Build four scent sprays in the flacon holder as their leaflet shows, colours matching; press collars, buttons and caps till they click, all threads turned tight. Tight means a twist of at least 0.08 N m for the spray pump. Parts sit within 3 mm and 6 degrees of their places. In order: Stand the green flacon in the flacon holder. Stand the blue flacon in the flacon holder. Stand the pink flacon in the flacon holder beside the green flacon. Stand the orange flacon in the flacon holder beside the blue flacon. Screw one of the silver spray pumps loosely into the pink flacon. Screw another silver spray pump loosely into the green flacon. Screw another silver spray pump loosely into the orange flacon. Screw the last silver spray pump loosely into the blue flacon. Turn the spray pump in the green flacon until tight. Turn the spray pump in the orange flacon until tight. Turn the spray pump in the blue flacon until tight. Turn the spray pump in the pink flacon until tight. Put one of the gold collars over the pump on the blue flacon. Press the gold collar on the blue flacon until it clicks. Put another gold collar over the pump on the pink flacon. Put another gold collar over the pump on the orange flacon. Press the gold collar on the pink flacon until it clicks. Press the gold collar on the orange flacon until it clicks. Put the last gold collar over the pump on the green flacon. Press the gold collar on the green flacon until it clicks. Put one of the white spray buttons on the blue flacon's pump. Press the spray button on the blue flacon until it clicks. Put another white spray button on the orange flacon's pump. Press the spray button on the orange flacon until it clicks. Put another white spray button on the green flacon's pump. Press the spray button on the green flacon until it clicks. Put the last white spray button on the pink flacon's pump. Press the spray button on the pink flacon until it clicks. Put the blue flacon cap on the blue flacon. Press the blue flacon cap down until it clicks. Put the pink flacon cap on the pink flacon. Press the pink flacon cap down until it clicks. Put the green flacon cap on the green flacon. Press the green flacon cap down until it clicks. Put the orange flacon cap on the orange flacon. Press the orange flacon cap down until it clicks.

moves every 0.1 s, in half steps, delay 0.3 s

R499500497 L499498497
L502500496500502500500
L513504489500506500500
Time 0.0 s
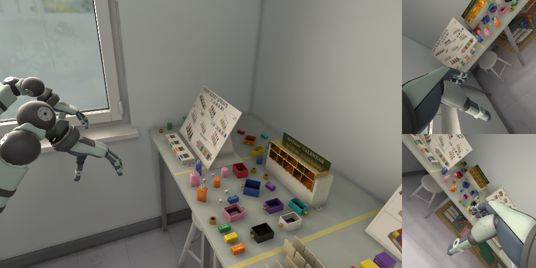C527 R436602391500600500590500543081t513490603i518589604m503590605r489590602e381611345 L375620489500600500410500457080t513510603i518411604m503411605r489410602e312600436

L533512477502514501500
L554522459503526504500e522504498
L575532441503536504500e526506498
L588542422503544504500e533508498
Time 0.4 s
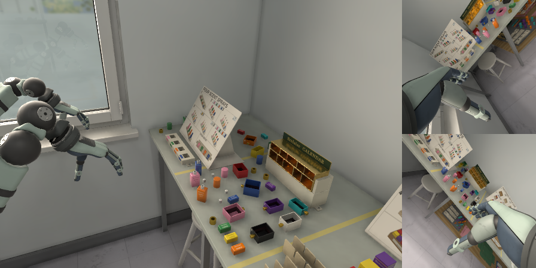C527 R436602391500600500590500543081t513490603i518589604m503590605r489590602e382611345 L378621487499600501408500461080t513510603i518411604m503411605r489410602e314601436

R496498498 L596552407503550504500e541512495
L600560388501556503500e546512495
L595566372501560503500e547514494
L584568361499560502500e545516493
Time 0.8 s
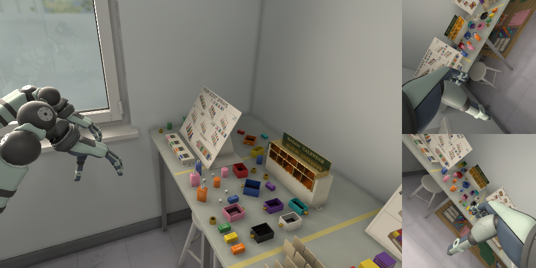C527 R436602391500600500590500543081t513490603i518589604m503590605r489590602e382611345 L396629472497600503400497491080t513510603i518411604m503411605r489410602e320602435

L573570353497560501500e546518491
L560568353496558500500e543518492
L542562359495554497500e539518491
L528554369495548497500e534518491
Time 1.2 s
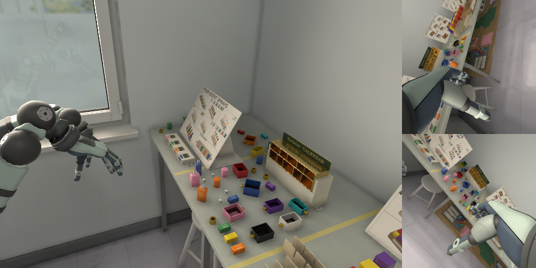C527 R436602391500600500590500543081t513490603i518589604m503590605r489590602e381611345 L415644444496600504406495534080t513510603i518411604m503411605r489410602e330606433

L515544388495540497500e529516493
L506532410495532497500e522514496
L501524435495522497500e517512498
L499512461496512498500e512508500
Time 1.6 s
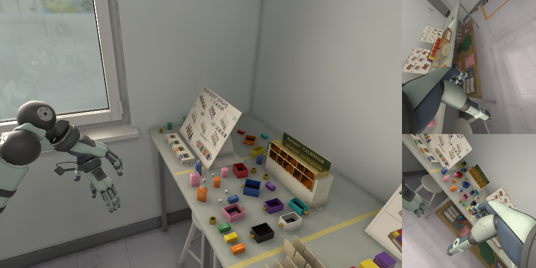C527 R436602390500600500590500543081t513490603i518589604m503590605r489590602e381610345 L423656417498600502424498565080t513510603i518411604m503411605r489410602e336609431

L497504485498506499500
hold
hold
hold
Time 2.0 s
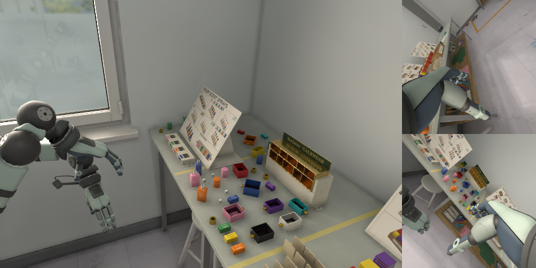C527 R436602390500600500590500543081t513490603i518589604m503590605r489590602e381611345 L423659407500600500432500573080t513510603i518411604m503411605r489410602e338610430

hold
hold
hold
L496496500
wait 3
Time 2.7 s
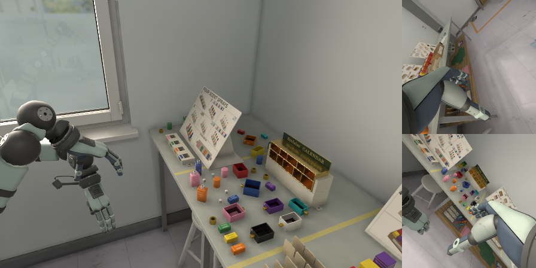C527 R436602390500600500590500543081t513490603i518589604m503590605r489590602e381611345 L423659407500600500432500573080t513510603i518411604m503411605r489410602e338610430

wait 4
R498494499e502494501 L498494499e504496500
R498486499e502486501 L498486499e504488500
R496478500e502480501 L497478501e504482502
R496474500e502476501 L497472501e504476502
R496468500e504470502 L497466501e504470502
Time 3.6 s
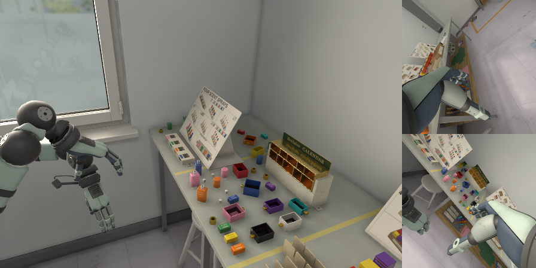C527 R436601390500600500590500543081t513490603i518589604m503590605r489590602e381609345 L423658407500600500432500573080t513510603i518411604m503411605r489410602e338608430

R498460499e504464502 L498460499e504462502
R498454499e504460505 L498456499e504460502
R498450499e503462506 L498450499e503458504
R497446501e504464509 L497446501e503460504
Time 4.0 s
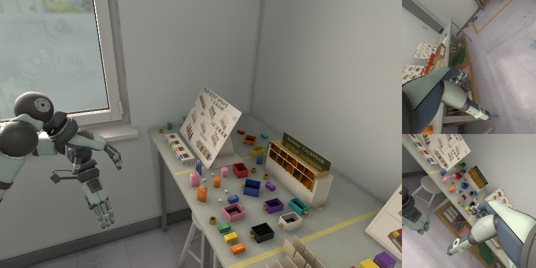C527 R436595390500600500590500543081t513490603i518589604m503590605r489590602e381603345 L423652407500600500432500573080t513510603i518411604m503411605r489410602e338602430

R497450501e505464507 L497448501e503460504
R496456500e504460502 L497456501e504460502
R496456498e502458501 L498456499e504460502
R496458498e503458499 L498460499e504460500
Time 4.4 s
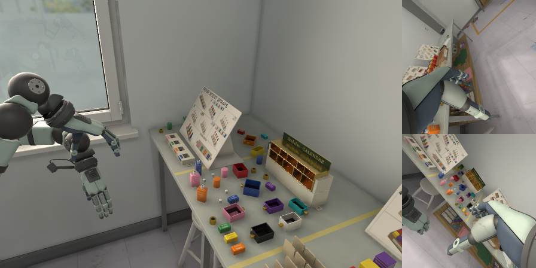C527 R436585390500600500590500543081t513490603i518589604m503590605r489590602e382594347 L423641407500600500432500573080t513510603i518411604m503411605r489410602e338593430

R496456500e504458502 L498456499e504458502
R497454501e504458502 L498454499e504458502
R498454499e503458504 L498452499e504458502
R498458499e500458500 L496456500e504458500
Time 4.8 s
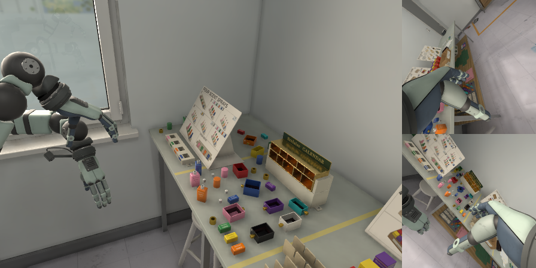C527 R436577390500600500590500543081t513490603i518589604m503590605r489590602e382587346 L423633407500600500432500573080t513510603i518411604m503411605r489410602e338586430

R496456498e502458501 L496456500e504460502
R496456500e504460502 L498458499e504460502
R496454500e503460504 L498454499e504460502
R497456501e504458502 L497454501e504460502
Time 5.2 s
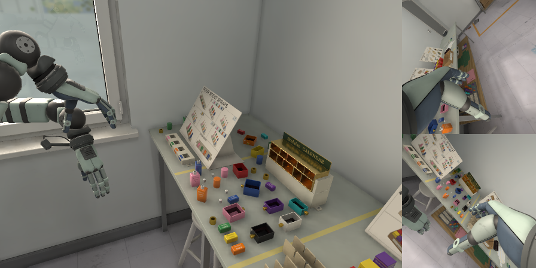C527 R436566390500600500590500543081t513490603i518589604m503590605r489590602e382576346 L423623407500600500432500573080t513510603i518411604m503411605r489410602e338574430

R496458498e503458499 L497456501e504460502
R496460498e503458499 L498458499e504460502
R496456498e504460502 L496456498e504460502
R496456500e504458502 L496456500e504458502
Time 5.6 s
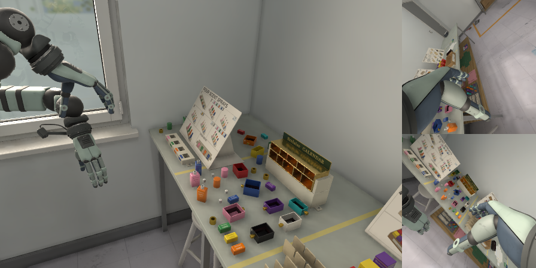C527 R436557391500600500590500543081t513490603i518589604m503590605r489590602e382566346 L423613407500600500432500573080t513510603i518411604m503411605r489410602e338565430

R496454500e503460504 L497454501e504458502
R497456501e502458501 L497456501e504460502
R497458501e502458501 L498458499e504460500
R496456498e502458501 L498456499e504460502
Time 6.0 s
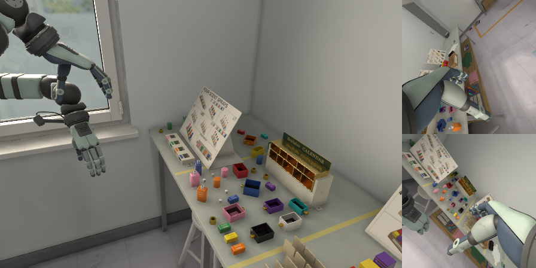C527 R436548390500600500590500543081t513490603i518589604m503590605r489590602e382557346 L423604407500600500432500573080t513510603i518411604m503411605r489410602e338556430

R496458498e502460501 L498456499e504460502
R496458498e504462502 L497456501e504462502
R496458500e504460502 L496458500e504462502
R496456500e504460502 L496456500e504460502
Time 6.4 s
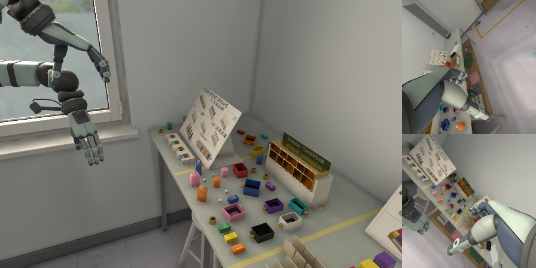C527 R436538390500600500590500543081t513490603i518589604m503590605r489590602e382548346 L423595407500600500432500573080t513510603i518411604m503411605r489410602e338547430

R496458500e504460502 L498456499e504460502
R496456498e504458502 L498454499e504460502
R496458498e502458501 L497458501e504460502
R496458498e502460501 L496456500e504460502
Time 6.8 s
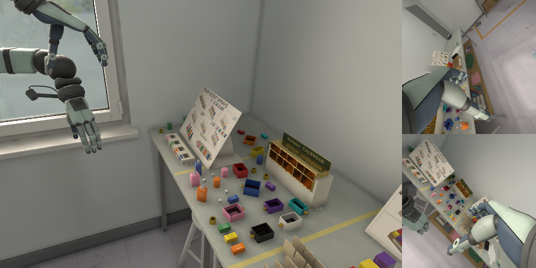C527 R436530390500600500590500543081t513490603i518589604m503590605r489590602e382539346 L423586407500600500432500573080t513510603i518411604m503411605r489410602e338538430

R496456500e504462502 L496456498e504462502
R496456500e504462502 L498456499e504462502
R496460500e502460501 L497458501e506462501
R496458498e504460502 L497456501e504460502
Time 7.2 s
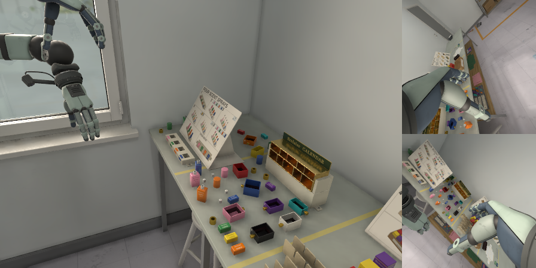C527 R436521390500600500590500543081t513490603i518589604m503590605r489590602e382530346 L423577407500600500432500573080t513510603i518411604m503411605r489410602e338529430

R496458498e504460502 L496456498e504460502
R496458500e504460502 L496458500e504460502
R496462500e501458498 L496462500e504460500
R496468500e499454493 L497466501e505460498
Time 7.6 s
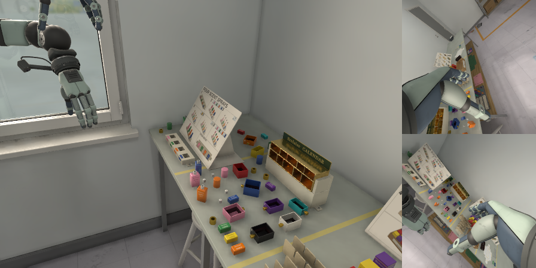C527 R436511390500600500590500543081t513490603i518589604m503590605r489590602e382521346 L423568407500600500432500573080t513510603i518411604m503411605r489410602e338520430

R496476498e501464494 L498474499e506470501
R496482498e503480499 L498482499e505482503
R496490498e504492502 L498488499e504492502
L497494501
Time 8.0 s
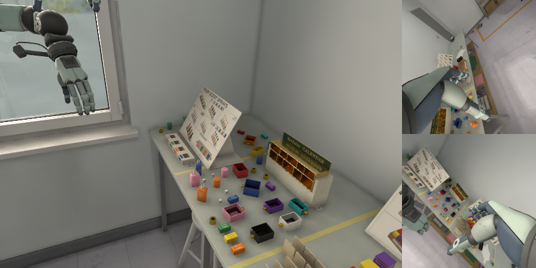C527 R436504391500600500590500543081t513490603i518589604m503590605r489590602e381512345 L423561407500600500432500573080t513510603i518411604m503411605r489410602e338511430

R496498500
hold
hold
hold
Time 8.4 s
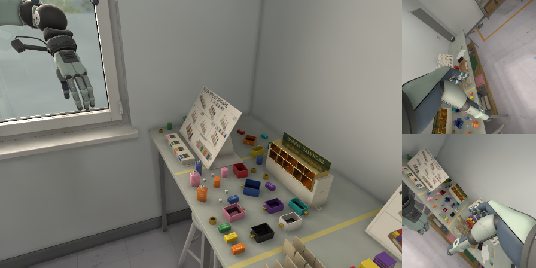C527 R436502390500600500590500543081t513490603i518589604m503590605r489590602e381510345 L423559407500600500432500573080t513510603i518411604m503411605r489410602e338510430

B501500501
B505500504
L497498501 B510501508
B515502512
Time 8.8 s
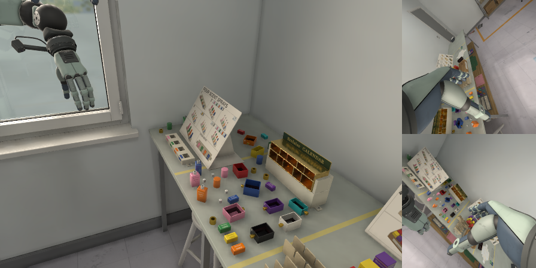C527 R436502390500600500590500543081t513490603i518589604m503590605r489590602e381510345 L423559407500600500432500573080t513510603i518411604m503411605r489410602e338510430

B520502516
B525502519
B529503523
B533503526
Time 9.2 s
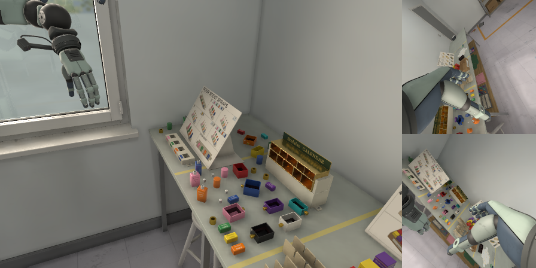C527 R440502397500600500589500546081t513490603i518589604m503590605r489590602e387511351 L426559414500600500429500571080t513510603i518411604m503411605r489410602e341510434

B537504530
B540504533
B544505536
B547505538
